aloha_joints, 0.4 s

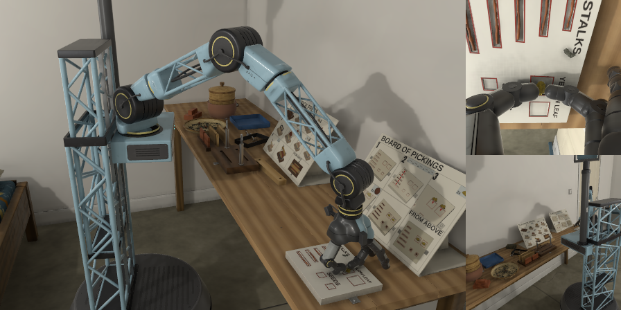R joints 45 58 1 74 5 46 -64, 658 -572 805, 8 3 -100, 96 26 8, 7, tips 0 -18 157, 30 104 172, 0 12 160, -30 103 172. Torso joints 491. Base. Camera 249 -1472 1520, 9 92 -38, 100 -10 1
[0.794, 1.013, 0.009, 1.296, 0.095, 0.797, -1.116, 0.05, 0.000, -0.018, 0.157, 0.030, 0.104, 0.172, 0.000, 0.012, 0.160, -0.030, 0.103, 0.172, 0.491, 0.000, 0.000, 0.000]

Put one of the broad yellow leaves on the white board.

[0.794, 1.004, 0.010, 1.306, 0.095, 0.795, -1.116, 0.00, 0.000, -0.017, 0.157, 0.030, 0.104, 0.172, 0.000, 0.008, 0.158, -0.030, 0.103, 0.172, 0.491, 0.000, 0.000, 0.000]
